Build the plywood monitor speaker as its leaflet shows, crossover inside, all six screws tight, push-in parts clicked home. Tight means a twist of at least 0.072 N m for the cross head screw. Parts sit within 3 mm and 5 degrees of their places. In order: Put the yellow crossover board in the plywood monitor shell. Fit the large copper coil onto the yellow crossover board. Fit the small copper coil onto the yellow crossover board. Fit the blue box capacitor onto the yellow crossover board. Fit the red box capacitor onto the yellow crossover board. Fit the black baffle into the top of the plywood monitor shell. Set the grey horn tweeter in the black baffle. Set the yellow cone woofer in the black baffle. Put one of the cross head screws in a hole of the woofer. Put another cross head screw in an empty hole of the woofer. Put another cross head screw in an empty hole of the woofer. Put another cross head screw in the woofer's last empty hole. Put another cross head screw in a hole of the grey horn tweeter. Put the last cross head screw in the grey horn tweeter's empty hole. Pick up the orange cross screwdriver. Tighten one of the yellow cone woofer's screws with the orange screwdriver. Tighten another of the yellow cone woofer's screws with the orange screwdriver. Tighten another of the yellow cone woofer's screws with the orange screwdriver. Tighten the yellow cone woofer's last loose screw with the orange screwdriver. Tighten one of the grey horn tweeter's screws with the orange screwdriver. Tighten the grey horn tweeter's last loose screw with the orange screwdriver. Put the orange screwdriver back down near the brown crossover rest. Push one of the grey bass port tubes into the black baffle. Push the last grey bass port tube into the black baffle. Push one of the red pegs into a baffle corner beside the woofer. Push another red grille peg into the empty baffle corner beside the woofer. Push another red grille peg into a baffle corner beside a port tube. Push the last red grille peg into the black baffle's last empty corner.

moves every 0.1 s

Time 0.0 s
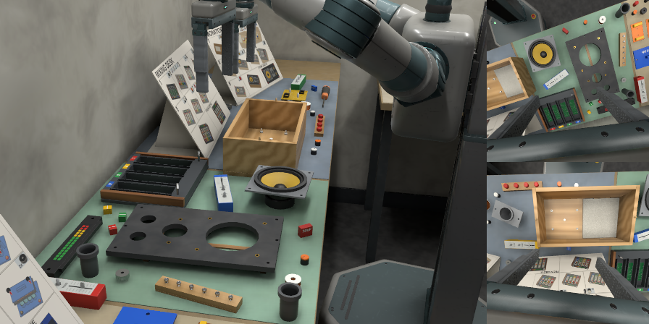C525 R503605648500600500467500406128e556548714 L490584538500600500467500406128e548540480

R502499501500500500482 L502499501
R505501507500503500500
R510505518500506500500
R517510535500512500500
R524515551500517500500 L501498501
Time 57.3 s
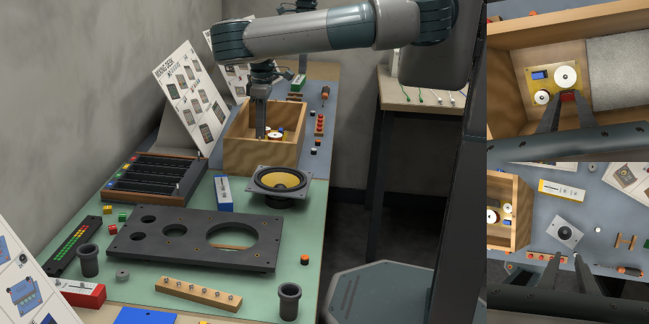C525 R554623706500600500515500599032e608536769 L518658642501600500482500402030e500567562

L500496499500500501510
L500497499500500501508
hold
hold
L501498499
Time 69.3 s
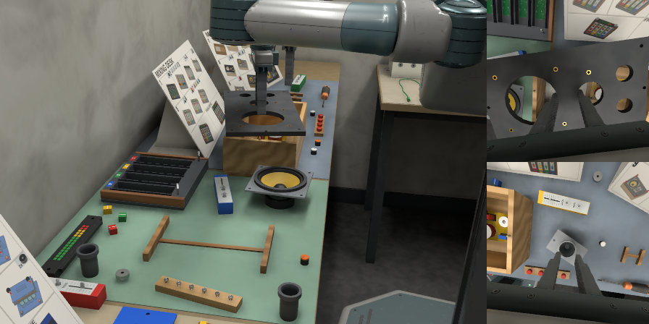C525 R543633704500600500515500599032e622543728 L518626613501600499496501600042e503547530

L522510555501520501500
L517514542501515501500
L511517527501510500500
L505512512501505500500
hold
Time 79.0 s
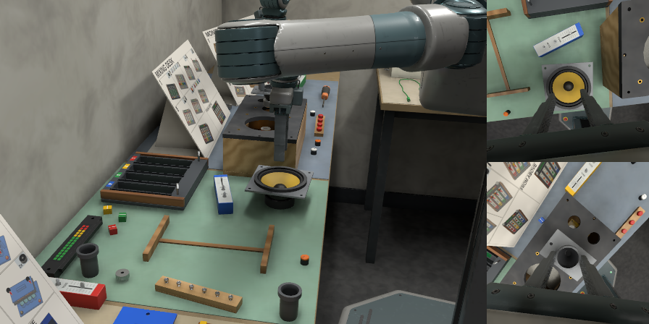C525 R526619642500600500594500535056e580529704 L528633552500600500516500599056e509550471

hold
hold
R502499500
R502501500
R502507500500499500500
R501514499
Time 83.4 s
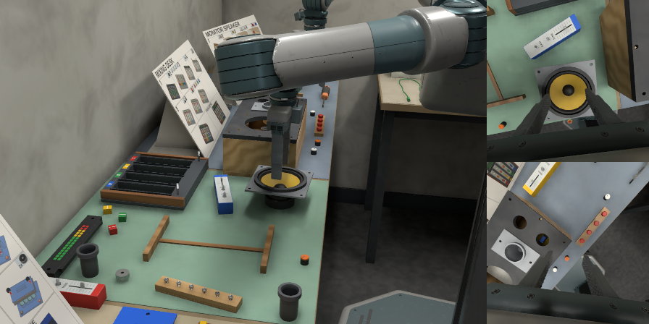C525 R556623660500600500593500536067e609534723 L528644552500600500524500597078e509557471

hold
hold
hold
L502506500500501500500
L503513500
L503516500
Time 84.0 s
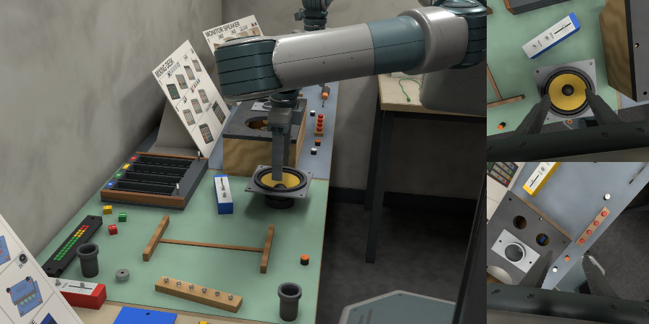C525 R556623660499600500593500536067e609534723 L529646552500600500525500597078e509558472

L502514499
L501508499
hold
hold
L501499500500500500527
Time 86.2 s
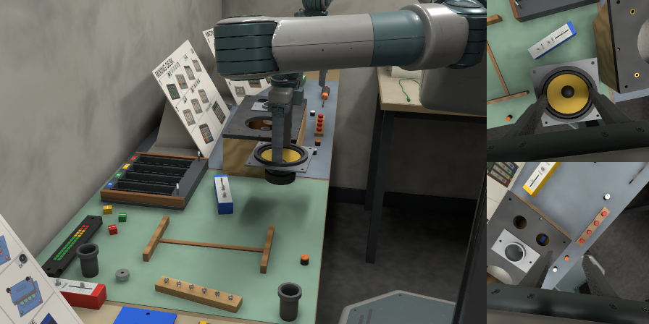C525 R556623660500600500593500536067e609533722 L529633553501600500525500597095e508549473

L498439527
L496445537501498501500
L495455548501498501500
L494466556501498501500
L494477561500498501500
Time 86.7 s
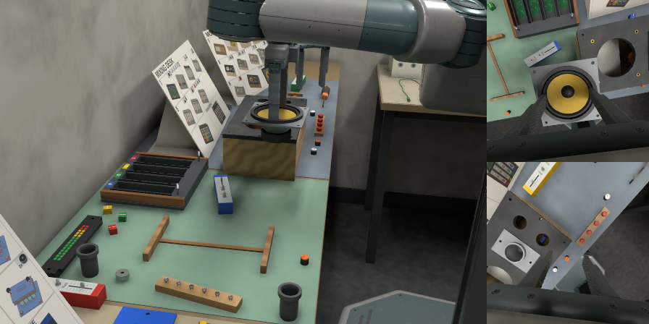C525 R556623660500600500593500536067e609533722 L526612572500600500522500597095e505536488

L493487564500497500500e494491563
L494493565501497500500e497495563
L493497565501497501500
L494501562501497501500
L494506558
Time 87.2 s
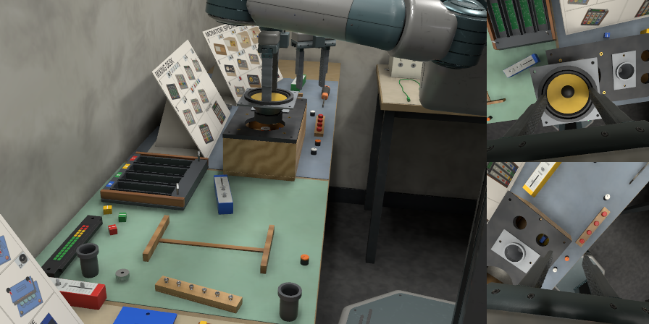C525 R556623660500600500593500536067e609533722 L522611600500600499518501598095e502534516

L495511545501498501500
L497514531
L498510515
hold
hold
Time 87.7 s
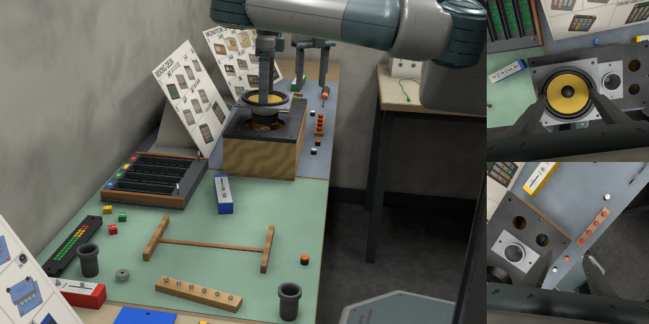C525 R556623660500600500593500536067e609533722 L520616611500600500516500599095e503539528

hold
hold
hold
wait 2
L502497498
L502499498500501500500
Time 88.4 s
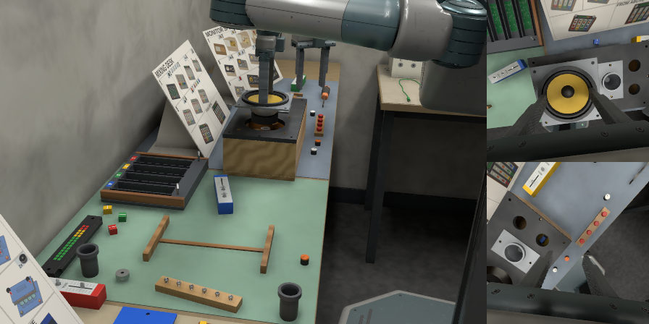C525 R556623660500600500593500536067e609533722 L520616611500600500516500599095e503539528

L502507498
L502516499e499510501
L501523499e499514502
L501525499e499516502
L501525498e499517501
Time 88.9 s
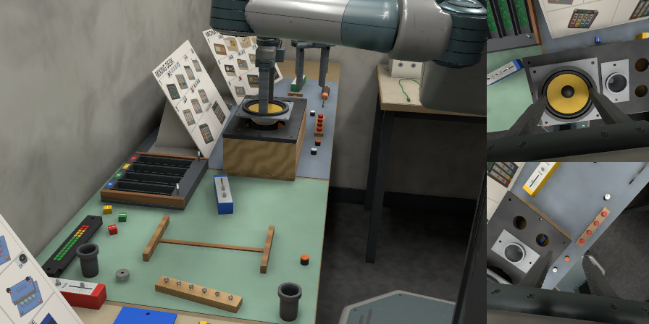C525 R556623660500600500593500536067e609533722 L521625611500600500517500598095e503543529

L501524498e500514503
L501519498e500512502
L501513499
L501505499
L501501499
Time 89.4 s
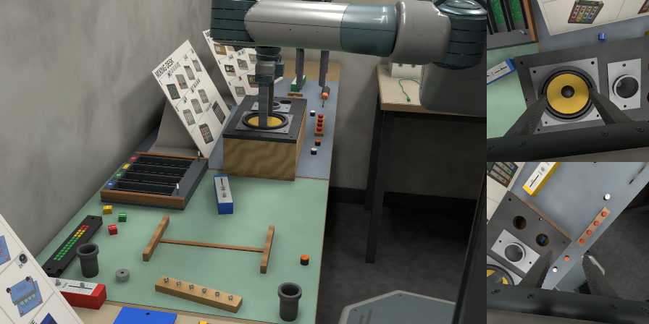C525 R556623660499600500593500536067e609533722 L521633611500600500517500598095e503548530

hold
hold
hold
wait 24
L501499498500500500483
L501498499
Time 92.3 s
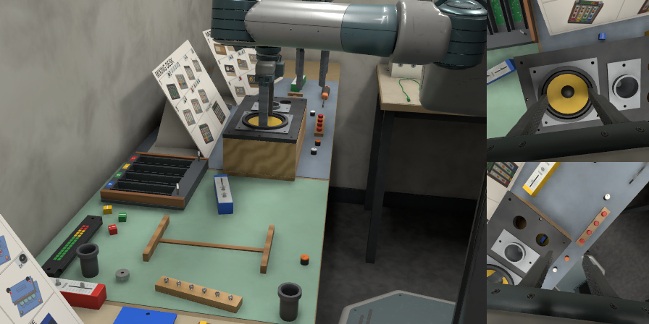C525 R556623660499600500593500536067e609533722 L521633611500600500517500598078e503548530

L501497498
L500495498
L500487496500499500500
L499479491500497500500
L497478473500490500500
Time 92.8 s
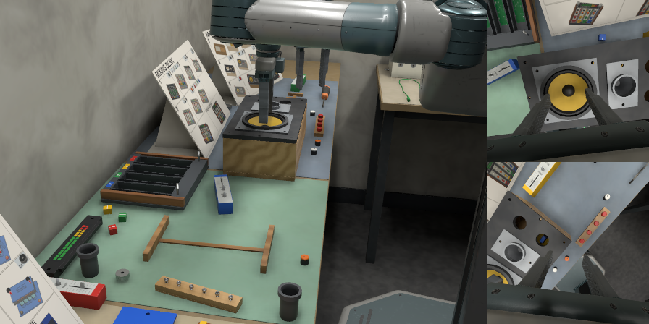C525 R556623660500600500593500536067e609533722 L521629610500600500516500599078e503546528

L494483453500482500500
L491492435500475500500e494493436
L489498426501472500460e497497426
L489503422500470500460e501501422
L490506421500470499460e507504422
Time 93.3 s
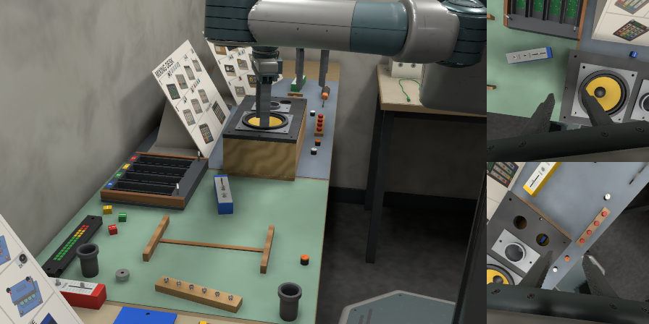C525 R556623660499600500593500536067e609532722 L518626588499600501486499599060e502543502

L489507422499470499475e512504423
L489508422499470499500
L489508422499470500500
L490508422499470500500
L490508422499470500500
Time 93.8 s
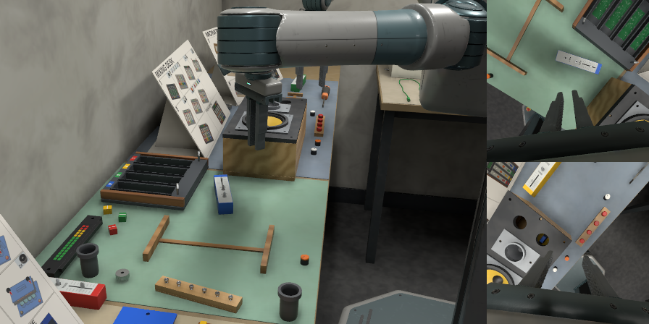C525 R556623660499600500593500536067e609533722 L513629551500600500440499580020e511546467

L490508422500470500500e539505428
L489508423500470500500e544505430
L489508423500470500500
L489508423499470500500
L489508423499470500500
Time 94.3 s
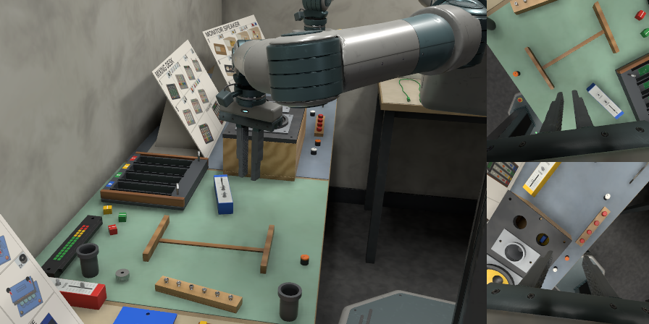C525 R556623660500600500593500536067e609533722 L509633517500600501411499546020e532549436

L489507423499470500500
L490508423499470500500
L490508423499470500500
L490509423499470500500
L489510424499470500500
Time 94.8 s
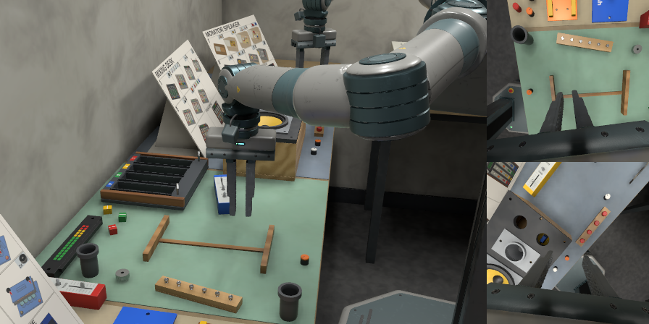C525 R556623659499600500593500536067e609533722 L505637484500600501400500502020e556552418

L489513425499470500500
L490518430499472501500
L492522438499475501500
L495525455499482501500
L497524472499489501500
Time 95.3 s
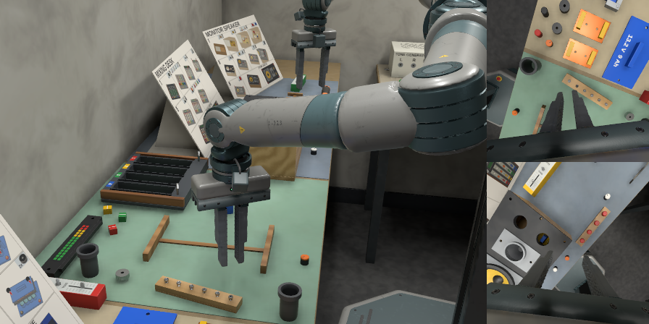C525 R556623659499600500593500536067e609533722 L501646455500600500407501463020e570553411

L498516487
L500507496
L501501500
hold
L501499501500500500500
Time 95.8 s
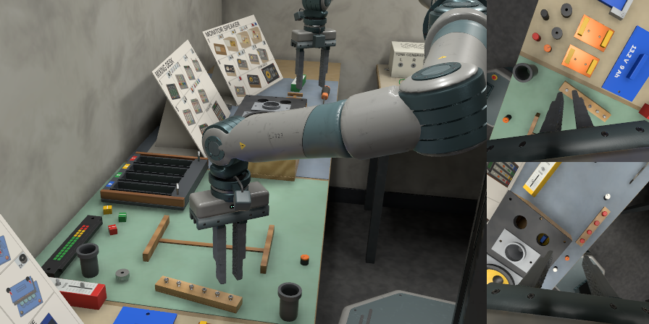C525 R556623659500600500593500536067e609533722 L501650452500600500409500459020e570553411

hold
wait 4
L501498501
hold
hold
L503506501
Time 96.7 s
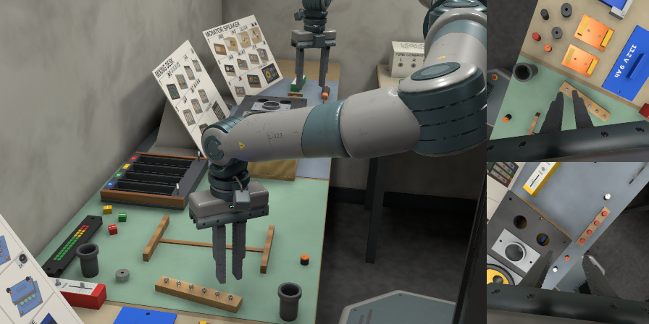C525 R556623659500600500593500536067e609533722 L501650452500600500409500459020e570553411

L503515501
L504522501
L503523501
L501519501
L501515500
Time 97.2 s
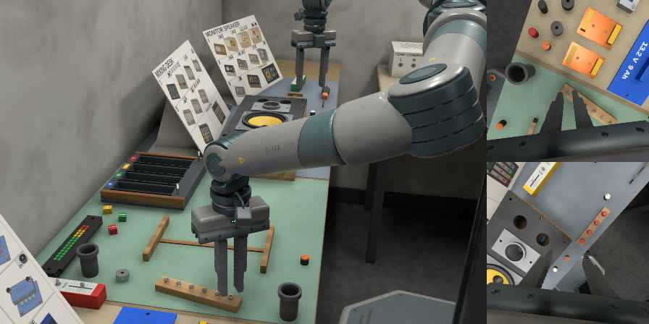C525 R556623659500600500593500536067e609533722 L501658452500600500409500459020e567554412

L501508500
hold
hold
hold
L501499500500500500480
hold
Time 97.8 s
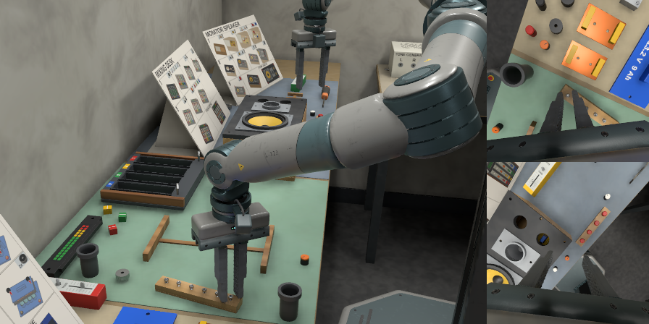C525 R556623659500600500593500536067e609533722 L501661452500600500409500459011e566554413

hold
hold
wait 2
L501488501
L501475501
L501457503
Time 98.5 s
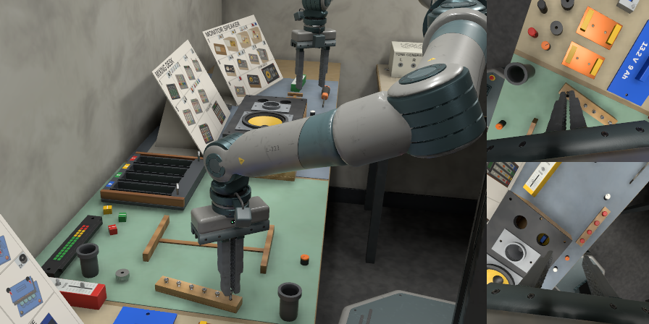C525 R556623659500600500593500536067e609533722 L501656452500600500409500459007e568554412

L502445506
L502435516500499500500
L503432527500498500500
L502437543500496500500
L503447557500495499500
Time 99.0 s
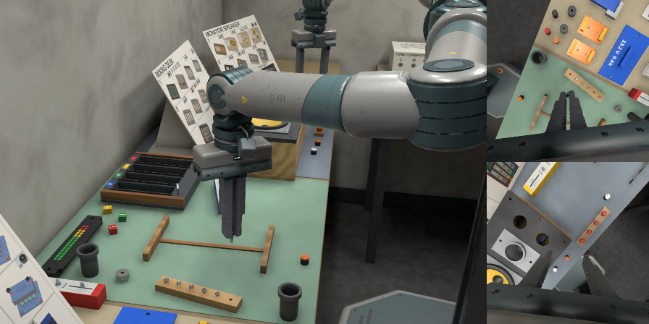C525 R556623659500600500593500536067e609533722 L502630463499600500410499457007e571552411

L503462569500494499500
L504475576500493499500
Re500500500 L504487580500493499500e443495533
L504494581501493500500
L504497581501493500500
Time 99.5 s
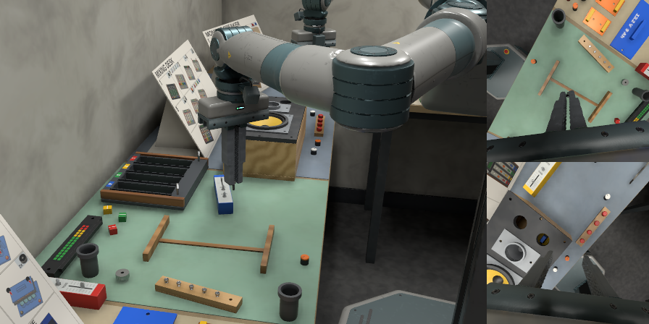C525 R556623659500600500593500536067e609533722 L501621495500600499415499448007e549550422

L505498581501493500500
L505499581501493500500
L504499582501493500500
L504499582501493500500e447498567
L504499581501493500500e451498572
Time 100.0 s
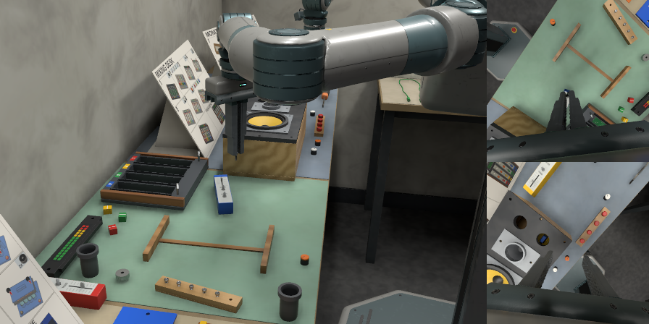C525 R556623660500600500593500536067e609533722 L502621531500600499421500439007e524549445

L504499581501493500500e457497573
L504500581501493500500e462499576
L504499581501493500500e467500579
Re499503500 L504499581501493501500e474500580
L504500580501493501500e479501579
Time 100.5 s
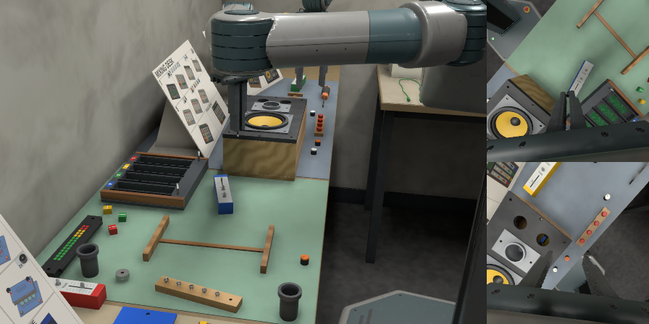C525 R556623660499600500593500536067e609532722 L502621566500600499428500431007e506548478

L504503579501493501500e484504580
L504504576501493500500e489506577
L504507570501493500500e494507571
L503513553501495501500e498509555
L502515536501497501500
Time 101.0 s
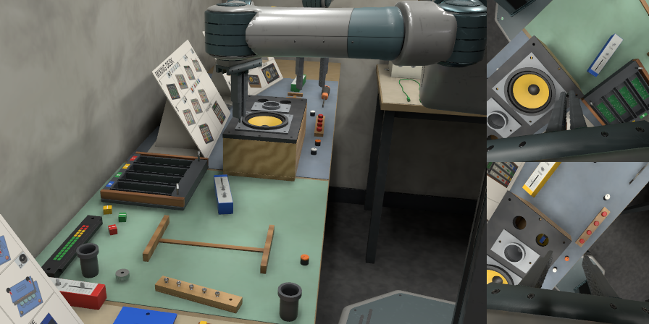C525 R556623660500600500593500536067e609533722 L502625596500600499435500424007e501550510

L501511518
hold
hold
L500500498
hold
hold
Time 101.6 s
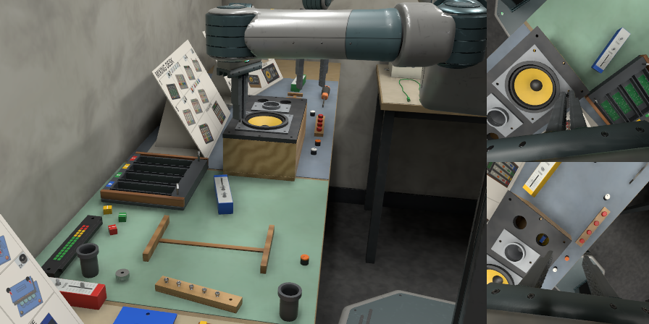C525 R556623660499600500593500536067e609533723 L502627599500600500435500424007e501552514

hold
L500499498
L500499497
hold
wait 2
L500501498
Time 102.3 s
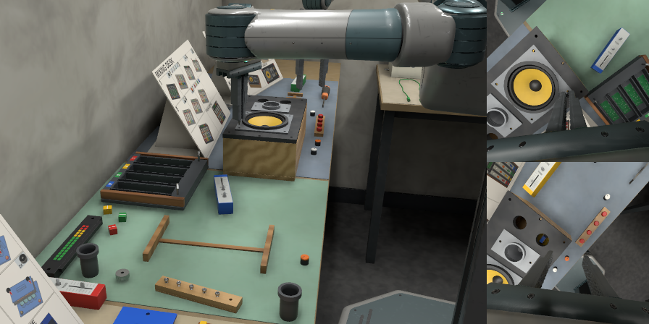C525 R556623660500600500593500536067e609533723 L502627599500600500435500424007e501552514

L500502498
L500505499
L500506499
L500508499
L501508499
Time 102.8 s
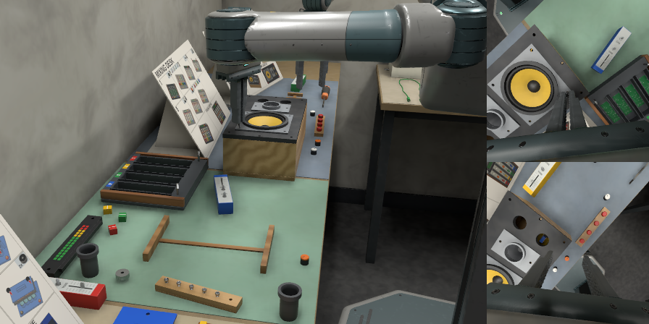C525 R556623660499600500593500536067e609533723 L502630598500600500435500424007e501553514

L501506499
hold
hold
hold
L501503499
L501506499500503500500
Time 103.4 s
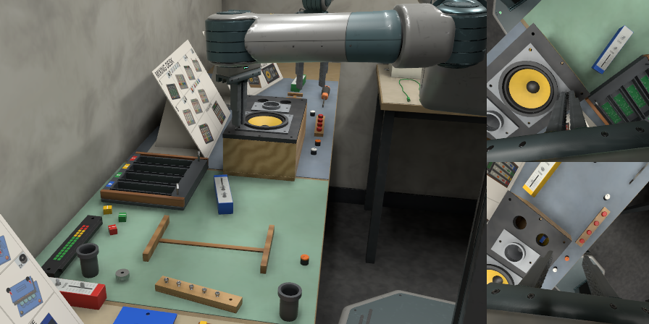C525 R556623660499600500593500536067e609533723 L502632598500600500435500424007e501555514

L500506499500521500500
L500503499500543500500
L501502499500558500500e500499500
L501502499500564500500
L500501499500565500500
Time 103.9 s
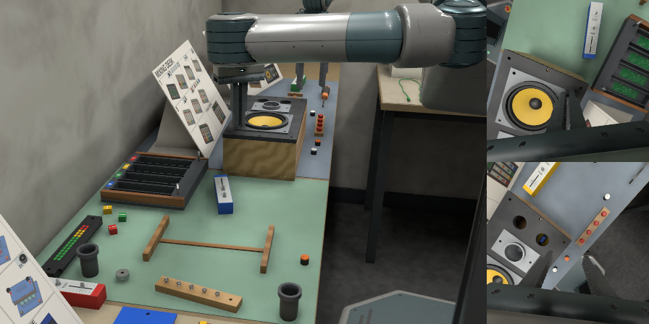C525 R556623660499600500593500536067e609533723 L502633598500600500404500472007e501555514

L500501499500566500500
L500501498500566501500e500498501
L499501499500566501500
L499501499500566500500
L499501499500566500500
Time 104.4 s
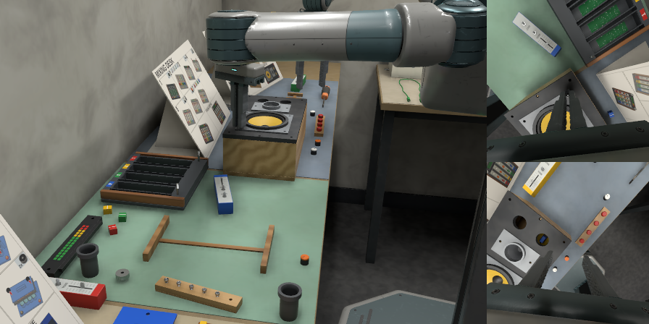C525 R557623660499600500593500536067e609533723 L502633598500600500423500564007e501554514

L499501499500566500500e500499501
L498501499501566501500
L498501499501566501500
L498501500501566501500e500498501
L498501500500566501500
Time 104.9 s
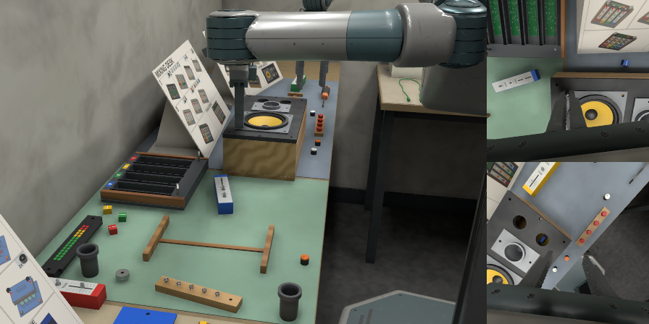C525 R557623660499600500593500536067e609533722 L502633598500600500501500600007e501553514

L498501500500562501500
L498499501501544501500
L498496501501524501500
hold
hold
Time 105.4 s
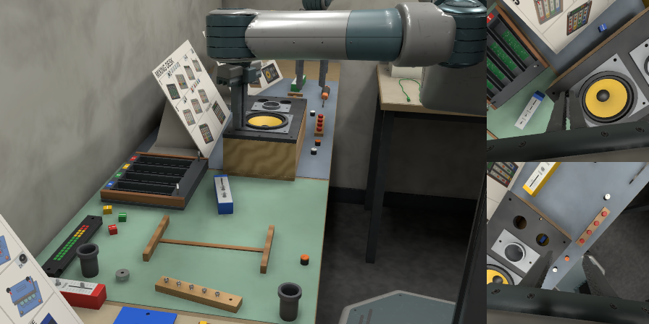C525 R556623660500600500593500536067e609533722 L502633598500600499564500577007e501553514

L499496501501500501500
hold
hold
L499496501501500501510
L499496501501500501506
hold
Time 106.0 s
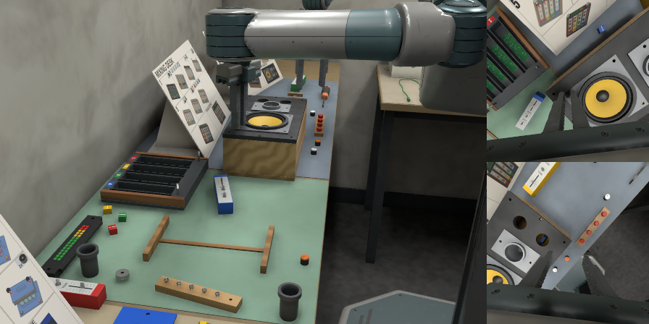C525 R556623660499600500593500536067e609533723 L502632598500600500565500576013e501552514

hold
L500497498
L500489496500499500500
L500480490500498500500
L499479473500495500500e499487474
L497484452500492500500e501489455
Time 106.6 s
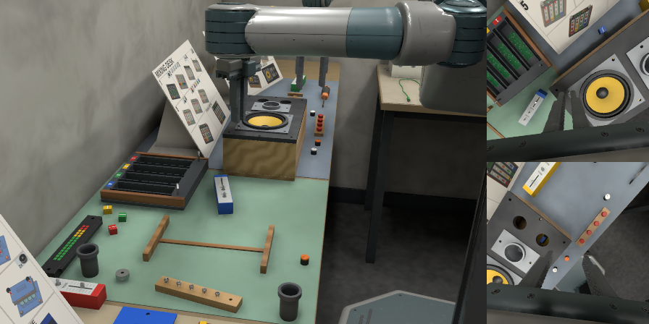C525 R556623660500600500593500536067e609533723 L502628597500600500563500577013e501549511

L496493435500490500500e503495439
L495500426500488499507e508500430
Re498500499 L495504423500487499500e513502427
L496507422500487499500
L496507423500487500500
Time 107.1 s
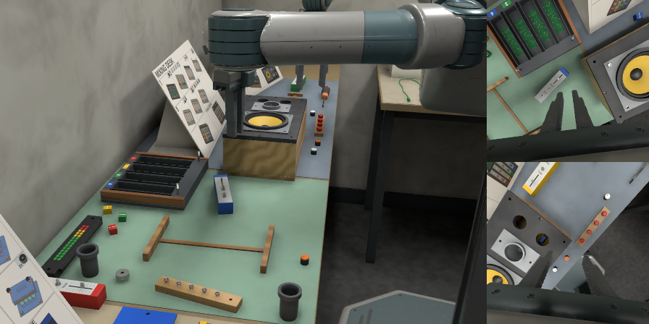C525 R556623660500600500593500536067e609533722 L500627565500600501548500588020e506548480

L496509423499487500500
L495509423499487500500
L495509423499487500500e533504435
L495509423499487500500e537503437
L496509423499487500500e541503440
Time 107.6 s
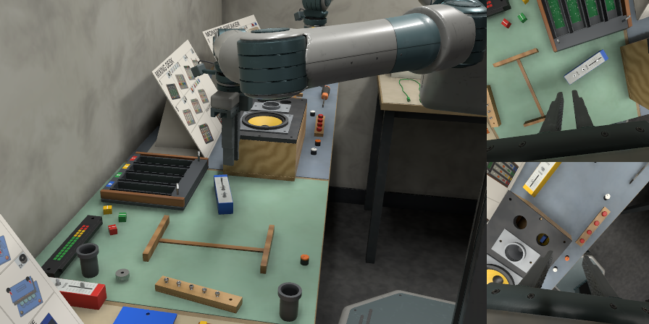C525 R556623660500600500593500536067e609533723 L499631532500600500530500595020e520551450

L495508423500487500500e544503444
L496508424500487500500
L496508424500487500500
L496509424499487500500
L495509423499487500500
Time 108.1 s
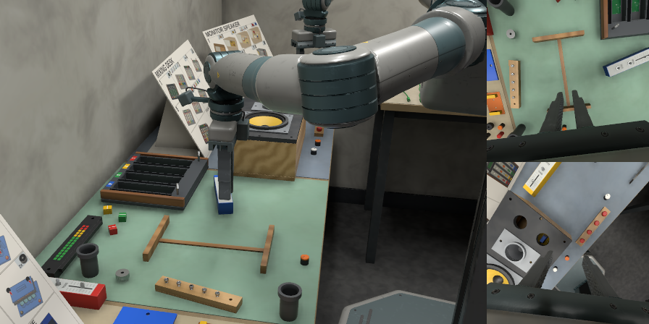C525 R556623659499600500593500536067e609533723 L497635499500600501511499599020e542552427

L495510423499487500500
L495511424499487500500
L496514426499488500500
L496519431499489500500
L497523439500490500500
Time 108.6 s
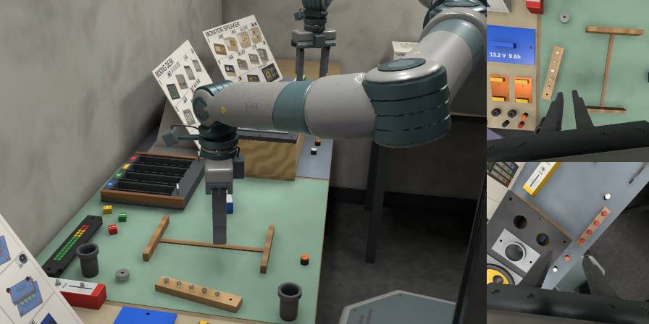C525 R556623659499600500593500536067e609533722 L496641466500600500492500600020e561553415

L498525456500492501500
L499524473
L500516488499498501500
hold
hold
